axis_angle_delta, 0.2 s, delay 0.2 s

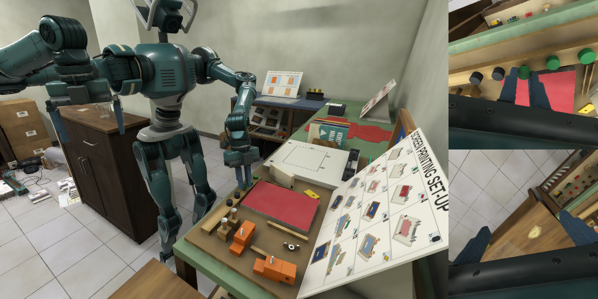R 347 -431 281, 1 1 -100, 41 91 1, 110. L 556 -93 54, 24 -10 -96, 37 93 0, 18. Base. Camera 900 -567 450, -61 67 -42, 74 67 -1

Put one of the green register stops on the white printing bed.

right position: 0.0 0.0 0.0
left position: 0.6 6.7 6.1; rotation: 0.03 -0.01 1.00 4.5; gripper: 0.0
